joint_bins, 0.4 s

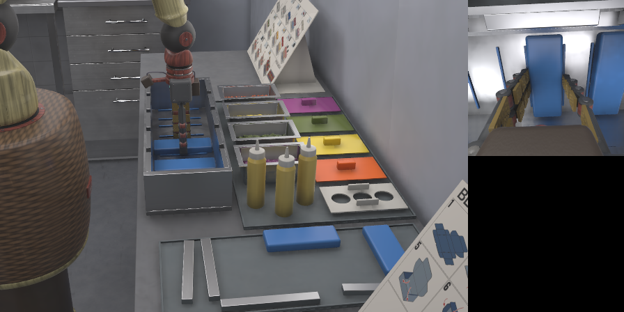R joints -27 17 38 109 -1 15 26, 414 197 39, 1 0 -100, 4 -100 0, 55. Torso joints 351. Base. Camera 424 -1225 749, 8 88 -47, 100 -8 1

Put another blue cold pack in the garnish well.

128 128 128 128 128 128 128 128 128 128 128 128
